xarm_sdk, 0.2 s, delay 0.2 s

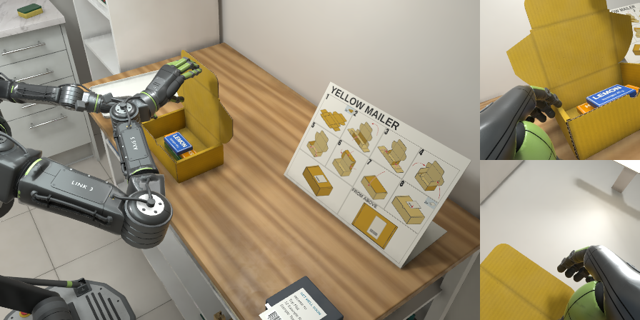R 539 -61 1138, 80 28 -53, 50 18 85, 73, tips 15 3 124, 21 91 126, 4 91 125, -13 91 122, -28 93 108. L 462 124 919, 38 -48 -79, -88 9 -47, 76, tips 16 -3 124, 24 -98 124, 4 -90 125, -13 -90 122, -27 -92 108. Base. Camera 78 -1022 1761, 42 64 -65, 83 -55 0
right.set_servo_cartesian([539.1, -61.3, 1138.3, 122.0, 0.1, 109.6])
right.set_gripper_position(647)
right.move_thumb(15.1, 2.9, 124.4)
right.move_index(20.9, 90.8, 125.6)
right.move_middle(3.9, 90.9, 125.0)
right.move_ring(-12.5, 91.4, 121.8)
right.move_little(-27.7, 92.5, 108.0)
left.set_servo_cartesian([462.4, 123.8, 919.0, -149.4, -22.8, -108.6])
left.set_gripper_position(671)
left.move_thumb(15.6, -3.5, 124.3)
left.move_index(23.5, -98.3, 124.1)
left.move_middle(3.9, -90.1, 125.3)
left.move_ring(-13.0, -90.4, 121.8)
left.move_little(-27.4, -92.2, 108.2)
base.move(0.0, 0.0, 0.0)

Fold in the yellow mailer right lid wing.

right.set_servo_cartesian([600.7, -41.5, 1125.4, 119.4, 0.2, 108.3])
right.set_gripper_position(648)
right.move_thumb(15.3, 2.4, 124.3)
right.move_index(21.0, 91.3, 125.6)
right.move_middle(3.9, 90.8, 125.0)
right.move_ring(-12.6, 91.2, 121.8)
right.move_little(-27.7, 92.5, 108.2)
left.set_servo_cartesian([463.0, 124.7, 908.5, -151.8, -22.7, -107.3])
left.set_gripper_position(538)
left.move_thumb(15.4, -2.9, 124.3)
left.move_index(18.5, -82.0, 126.3)
left.move_ring(-13.0, -89.9, 121.8)
left.move_little(-27.4, -91.9, 107.8)
base.move(0.2, -0.2, 0.0)
